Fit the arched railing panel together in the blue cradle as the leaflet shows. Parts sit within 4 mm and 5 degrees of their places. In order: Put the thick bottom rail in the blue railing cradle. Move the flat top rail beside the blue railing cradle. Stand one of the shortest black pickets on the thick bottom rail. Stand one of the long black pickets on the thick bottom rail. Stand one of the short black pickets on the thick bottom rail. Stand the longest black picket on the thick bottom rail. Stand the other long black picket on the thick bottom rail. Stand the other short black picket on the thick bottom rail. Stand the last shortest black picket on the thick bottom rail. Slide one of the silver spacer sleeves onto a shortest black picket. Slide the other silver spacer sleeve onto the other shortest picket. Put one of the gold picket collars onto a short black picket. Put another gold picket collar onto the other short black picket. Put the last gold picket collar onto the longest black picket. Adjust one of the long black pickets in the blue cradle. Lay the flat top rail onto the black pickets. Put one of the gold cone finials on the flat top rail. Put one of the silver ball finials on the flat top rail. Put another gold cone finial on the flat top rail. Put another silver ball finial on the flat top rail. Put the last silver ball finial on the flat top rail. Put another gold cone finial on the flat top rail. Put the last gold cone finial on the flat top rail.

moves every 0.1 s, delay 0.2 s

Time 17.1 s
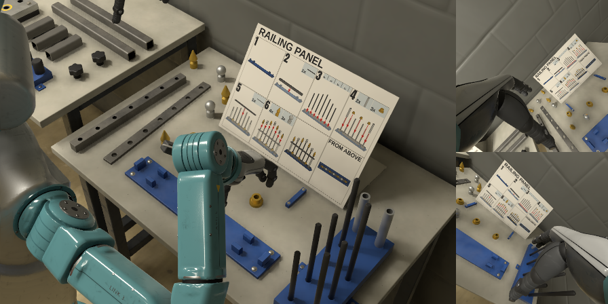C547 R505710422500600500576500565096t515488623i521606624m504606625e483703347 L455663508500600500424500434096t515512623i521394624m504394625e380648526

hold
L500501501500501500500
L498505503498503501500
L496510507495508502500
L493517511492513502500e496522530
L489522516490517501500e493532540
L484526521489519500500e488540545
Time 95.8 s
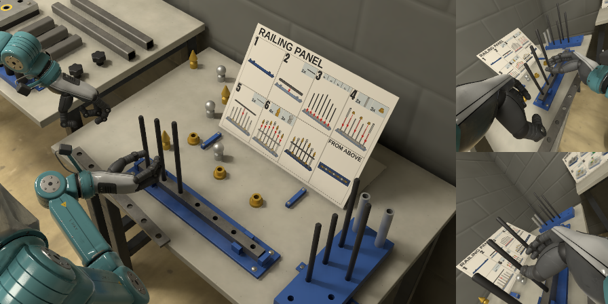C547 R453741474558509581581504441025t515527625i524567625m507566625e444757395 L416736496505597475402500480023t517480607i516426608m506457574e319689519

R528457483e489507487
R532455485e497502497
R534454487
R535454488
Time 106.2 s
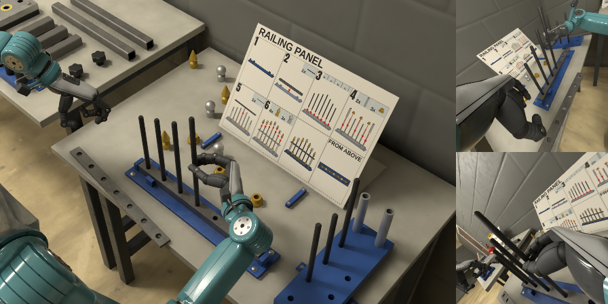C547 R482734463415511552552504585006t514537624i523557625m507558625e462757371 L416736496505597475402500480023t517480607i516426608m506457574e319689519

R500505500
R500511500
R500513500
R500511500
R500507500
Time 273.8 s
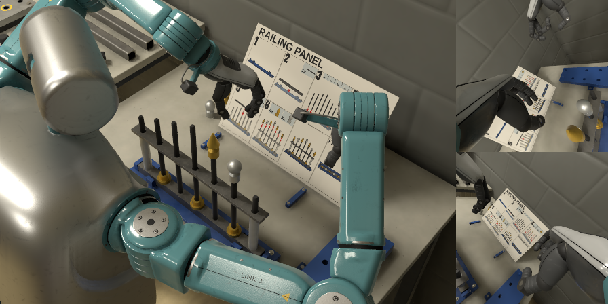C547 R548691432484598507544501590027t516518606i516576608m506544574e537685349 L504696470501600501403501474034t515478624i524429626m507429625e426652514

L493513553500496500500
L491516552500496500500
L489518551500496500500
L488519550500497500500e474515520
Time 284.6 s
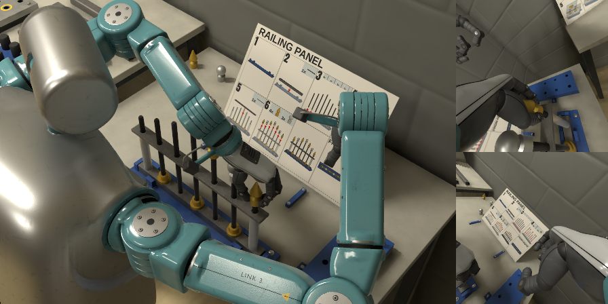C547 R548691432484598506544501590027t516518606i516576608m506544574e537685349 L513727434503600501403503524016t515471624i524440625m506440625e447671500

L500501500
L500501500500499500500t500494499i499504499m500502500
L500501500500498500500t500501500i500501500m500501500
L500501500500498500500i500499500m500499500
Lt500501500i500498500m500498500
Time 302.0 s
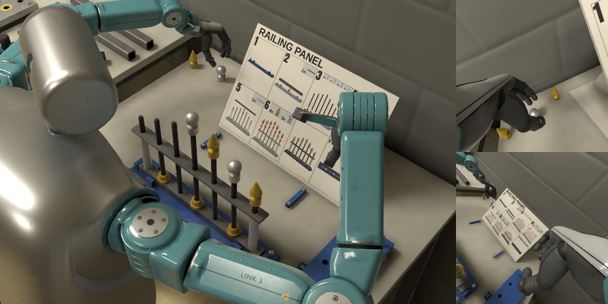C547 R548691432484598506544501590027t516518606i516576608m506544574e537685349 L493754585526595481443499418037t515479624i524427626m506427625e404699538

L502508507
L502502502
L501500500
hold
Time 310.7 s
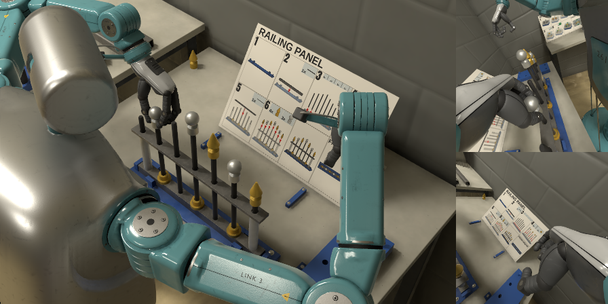C547 R548691432484598506544501590027t516518606i516576608m506544574e537685349 L460719484490596473409502541016t515470624i524440626m506438625e380686541

Lt500502500i500497500m500497500
Lt500508500i500490500m500492500
Lt500506500i500490500
hold
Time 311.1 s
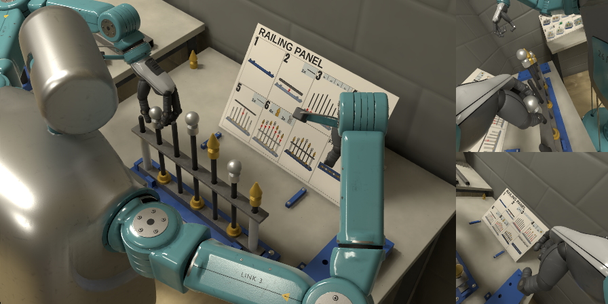C547 R548691432484598506544501590027t516518606i516576608m506544574e537685349 L460720484490596473409502541023t515473625i524437626m506434625e380686541

hold
L500492500t501500500i499501500m501501500
L500483500
L500476500t500499500
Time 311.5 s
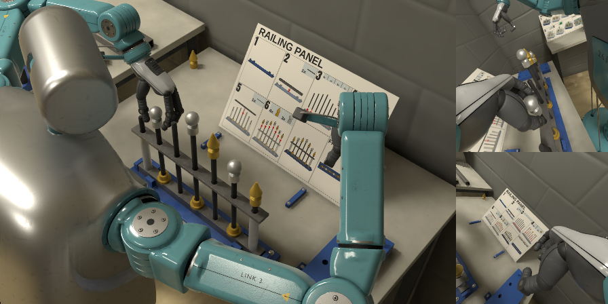C547 R548691432484598506544501590027t516518606i516576608m506544574e537685349 L460719484490596473409502541036t515478624i524428626m506428625e380686541

L500473500
L500472500
L500474501
L501482505501499500500
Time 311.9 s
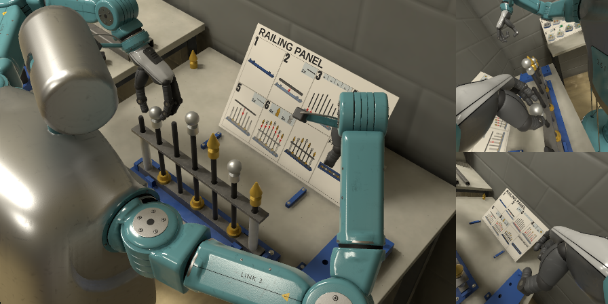C547 R548691432484598506544501590027t516518606i516576608m506544574e537685349 L460709484491596474409502541034t515478624i523429626m507429625e382681541

L502493512502498500500e496493499
L503504526503496499500
L504512538504495498500
L504519545505494498500
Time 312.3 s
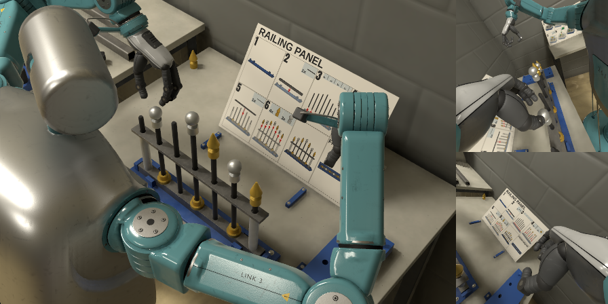C547 R548691432484598507544501590027t516518606i516576608m506544574e537684349 L460703488491596475408502539033t515477624i523429626m507429625e380679541

L505522548506493498500
L505523549507492498500
L505522550508491498500
L505522550508491499500
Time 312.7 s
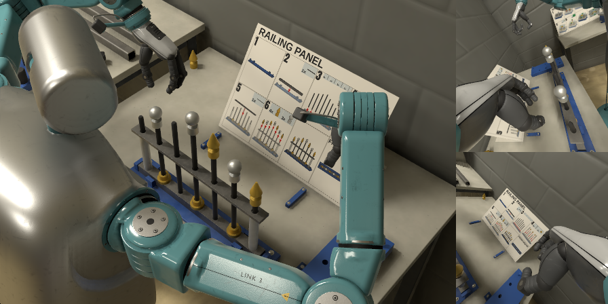C547 R548691432484598506544501590027t516518606i516576608m506544574e537685349 L463711507496598481405502531033t515477624i523429626m507429625e374684541

L506522550508490499500e495505500
L506521549508489499500e497504500
L506520550508489499500e498504500
L505520550508489499500e501504500
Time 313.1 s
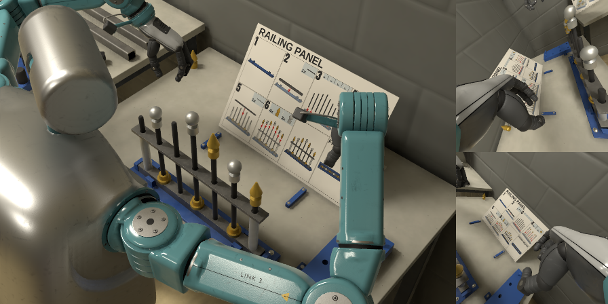C547 R548691432484598506544501590027t516518606i516576608m506544574e537685349 L465719525499600490402501519033t515477624i523429626m507429625e372686541

L505521550508489500500
L506521550508488500500
L506521549508488500500
L507520549509488500500
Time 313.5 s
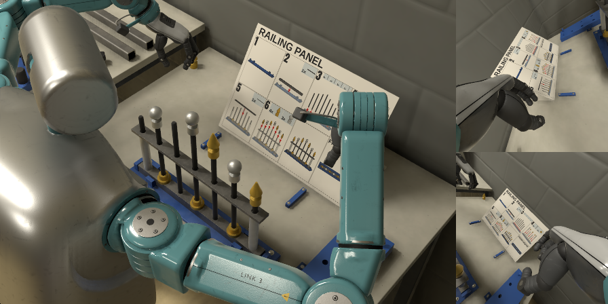C547 R548691432484598507544501590027t516518606i516576608m506544574e537685349 L467728547501600501400501504033t515477624i523429626m507429625e372688541

L507520550509489501500
L506521550509489501500
L506522549509489501500e521504501
L506522549509489502500
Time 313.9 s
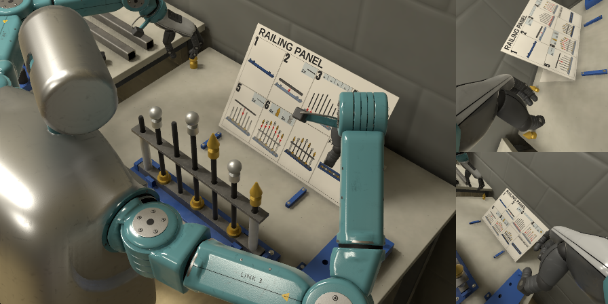C547 R548691432484598506544501590027t516518606i516576608m506544574e537685349 L470738571498599514401500485033t515477624i523429626m507429625e379692542

L507521549509490502500
L506523548508490502500
L506524544508491502500
L505522533507493502500
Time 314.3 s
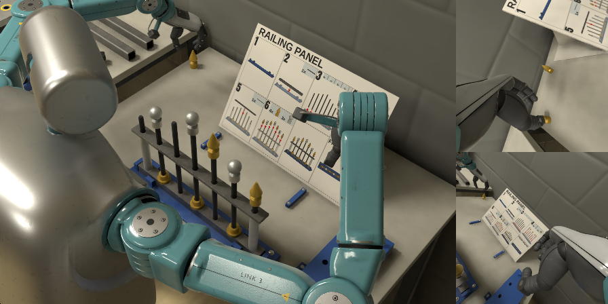C547 R548691432484598506544501590027t516518606i516576608m506544574e537685349 L472747592492597525405500470033t515477624i523429626m507429625e391695541

L504519521505496502500
L502511510
hold
hold
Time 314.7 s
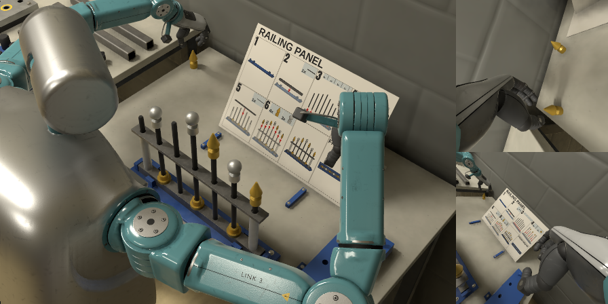C547 R548691432484598506544501590027t516518606i516576608m506544574e537685349 L473755605487594531407499462033t515477624i523429626m507429625e400699539

hold
L501508500
L501516501
L501522501500499499500
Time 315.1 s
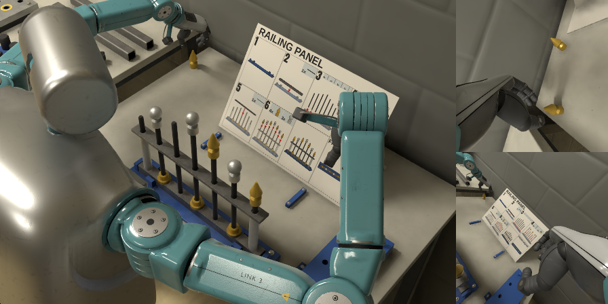C547 R548691432484598506544501590027t516518606i516576608m506544574e537685349 L473756605487594532407500462033t515477624i523429626m507429625e401700538

L500523500
L500524500
L500524500
L500522500
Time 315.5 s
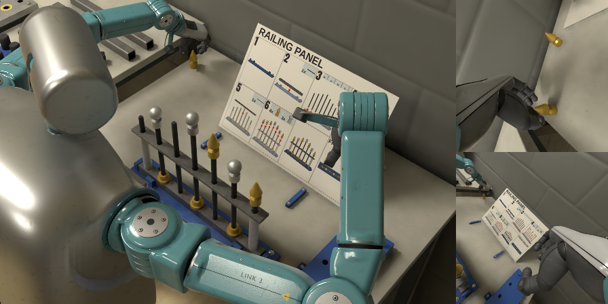C547 R548691432484598506544501590027t516518606i516576608m506544574e537685349 L474764605487594531408500461033t515477624i523429626m507429625e403704537

L500519500
L500511500
hold
L500501500
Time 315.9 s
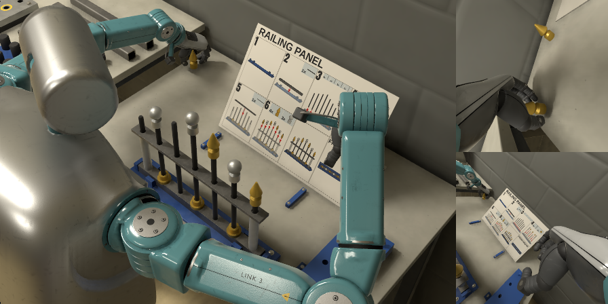C547 R548691432484598506544501590027t516518606i516576608m506544574e537685349 L474774605487594531408500461033t515477624i523429626m507429625e407710535

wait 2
L499501500t500495500i501506500m500505500
L499502500
Lt500495500i500506500m500505500
Lt500495500i500506500m500505500
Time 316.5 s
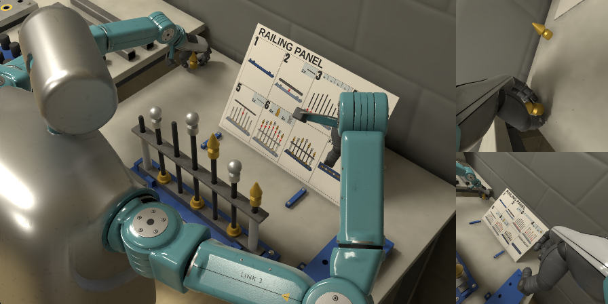C547 R548691432484598506544501590027t516518606i516576608m506544574e537685349 L474774605488594532408501461028t515475625i524432626m507432625e407710535

Lt500495500i500506500m500505500
Lt500495500i500507500m500505500
Lt500501500i500502499m500503500
Lt500494498i499505498m499502499
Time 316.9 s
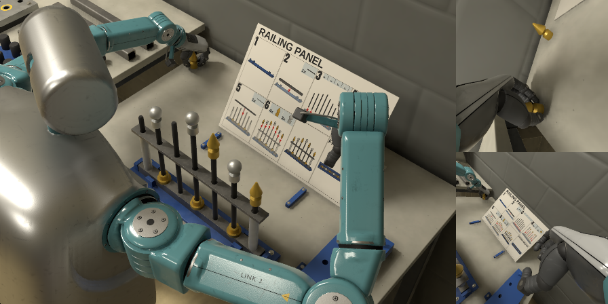C547 R548691432484598506544501590027t516518606i516576608m506544574e537685349 L474774605488594532408501461019t515471625i524437626m507437626e407710535

Lt501488497i499506498m499504498
Lt502484495i499508497m499505497
Lt502486496i499508498
Lt502486496i499509498m500505498
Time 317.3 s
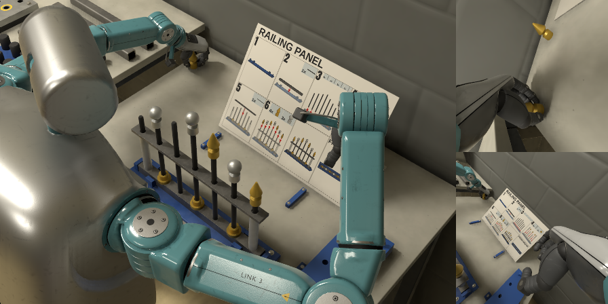C547 R548691432484598506544501590027t516518606i516576608m506544574e537685349 L474774605488594532408501461016t515470625i524438626m506439625e407710535

hold
hold
hold
L499502499
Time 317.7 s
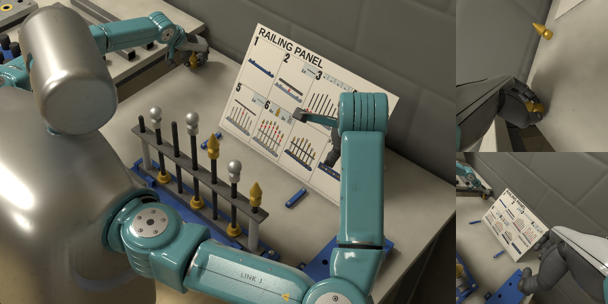C547 R548691432484598506544501590027t516518606i516576608m506544574e537685349 L474774606488594532408501461015t515469624i524438626m506439625e407710535

L499495499
L499487499
L501479494500503500500t501488497i498508497m500504499e485485508
L502476485500506500500t501490498m500503499
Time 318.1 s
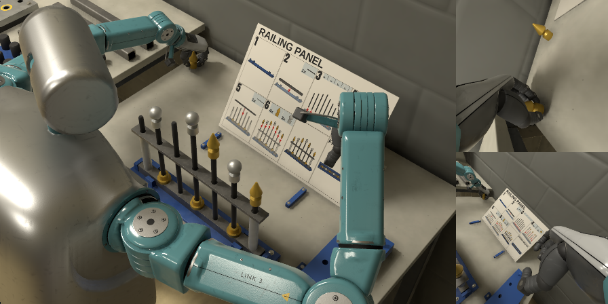C547 R548691432484598506544501590027t516518606i516576608m506544574e537685349 L473772605487594532408501461015t515469624i525438626m506439625e405708536

L502474472500511500500t501489497
L503472460500516500500t502487496m500504498
L503471453500519500500t502486496i498508498m500505498
L503471451499519500500i498509497
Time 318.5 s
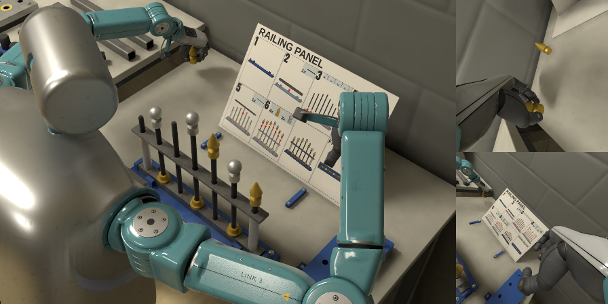C547 R548691432484598506544501590027t516518606i516576608m506544574e537685349 L474761595492594534403501476016t514469624i524438626m506439625e393701540

L502472450499519500500
L500472450499520500500e478485502
L498472450499520500500
L496472450499519501500
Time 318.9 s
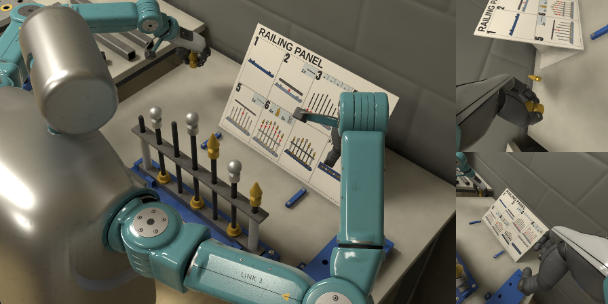C547 R548691432484598506544501590027t516518606i516576608m506544574e537685349 L475751577501594535400501500015t514469624i524438626m507439625e384698541

L496472450499519501500
L495473451499519500500
L495473451499519500500
L494473451500518500500
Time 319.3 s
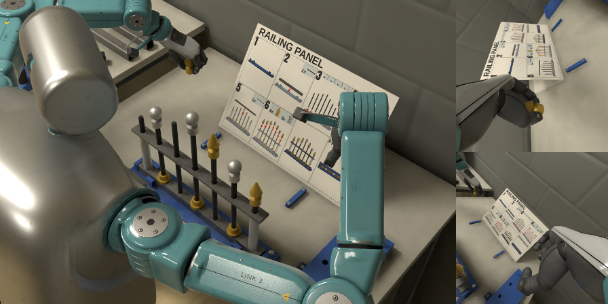C547 R548691432484598506544501590027t516518606i516576608m506544574e537685349 L474738553511594533405500530015t514469624i524438626m507439625e375692541

L494472450500518500500e495488499
L493473450499519500500e498487499
L494472450499519500500
L495473450499519500500
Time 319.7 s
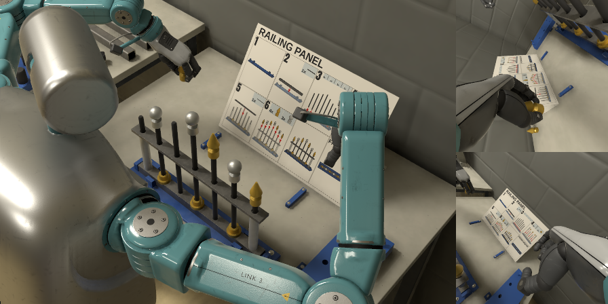C547 R548691432484598507544501590027t516518606i516576608m506544574e537685349 L471727532519594529416500554015t514469624i524438626m507439625e372687541

L496474450499519501500
L497475449500519500500
L498476449500519500500
L499476449499518500500e521486500
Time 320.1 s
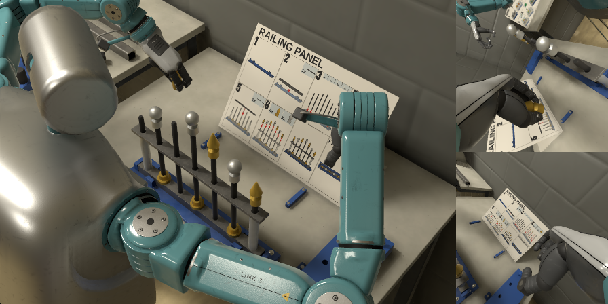C547 R548691432484598506544501590027t516518606i516576608m506544574e537685349 L469717511526594523433500574015t514469624i524438626m507439625e376684541

L501478448499518500500t503486496
L502480448500519500500
L503483450500518500500
L503487455499516500500
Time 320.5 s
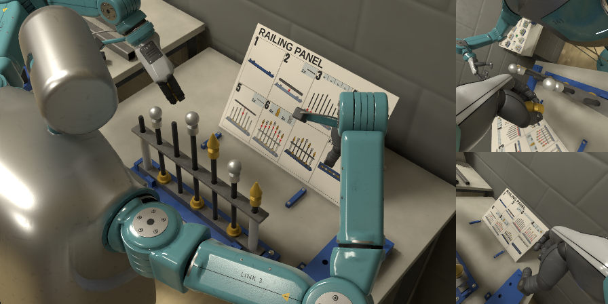C547 R548691432484598506544501590027t516518606i516576608m506544574e537685349 L469708490531594516455500589015t515469624i524438626m507439625e386678541

L502495467499511500500
L502500481499507500500
L501502492
hold
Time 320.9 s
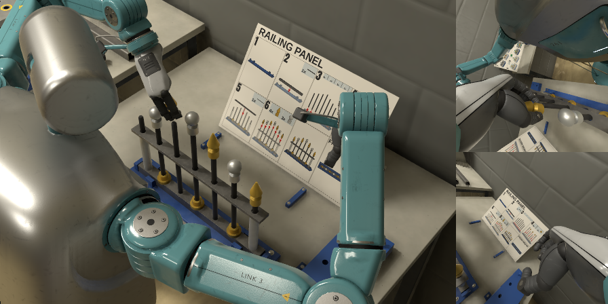C547 R548691432484598506544501590027t516518606i516576608m506544574e537685349 L470705475533594510471500596015t515469624i524438626m507439625e397676539

L500500499
hold
hold
L501501500497500504500e503499499
L502503500495500508500
